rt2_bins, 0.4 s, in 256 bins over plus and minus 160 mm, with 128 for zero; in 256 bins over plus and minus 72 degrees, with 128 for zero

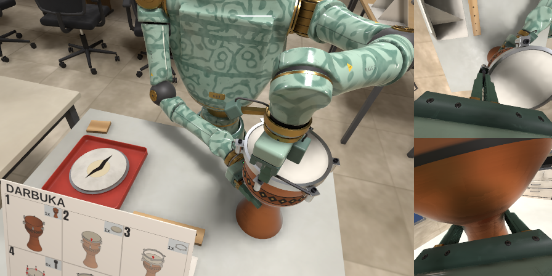R 487 219 130, 63 77 -10, 78 -63 0, 82. L 581 174 334, 0 0 -100, -94 35 0, 4. Base. Camera 895 109 732, -68 -12 -72, -23 97 5

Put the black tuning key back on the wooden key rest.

0 128 128 128 128 128 128 89 129 128 128 128 128 114 254 128 128 128
